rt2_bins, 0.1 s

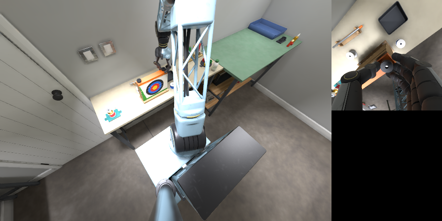R 605 -254 259, 0 0 -100, -70 -72 0, 31, tips 0 -28 176, 30 21 177, 0 26 179, -30 21 177. Base. Camera -6 165 864, 40 -29 -87, -59 -81 0

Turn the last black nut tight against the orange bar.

0 129 128 128 128 128 93 227 128 128 128 128 128 128 128 128 128 128 128 128 128 128 128
